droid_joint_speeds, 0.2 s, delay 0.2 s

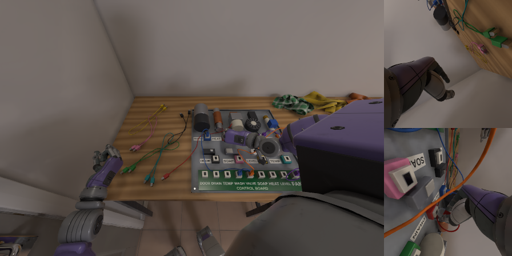R joints 62 87 -111 114 -75 -36 80, 364 -381 899, 74 -38 -55, 47 88 2, 2, tips 18 35 124, 16 60 125, 6 45 63, -10 43 56. L joints -2 24 -17 117 8 -1 -79, 458 138 1000, 98 21 4, -21 98 -5, 12, tips 15 -27 124, 15 -66 125, 6 -43 74, -10 -40 66. Torso joints 517. Base. Head -28 50. Camera 98 -36 1409, 57 -30 -76, -47 -88 0

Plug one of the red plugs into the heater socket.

[0.00, 0.00, 0.00, 0.00, 0.00, 0.00, 0.00, 1.00, 0.000, 0.000, 0.000, 0.000, 0.000, 0.000, 0.000, 0.000, 0.000, 0.000, 0.000, 0.000, 0.00, 0.00, 0.00, 0.00, 0.00, 0.00, 0.00, 0.87, 0.000, 0.000, 0.000, 0.000, 0.000, 0.000, 0.000, 0.000, 0.000, 0.000, 0.000, 0.000, 0.000, 0.000, 0.000, 0.00, 0.00, 0.00]
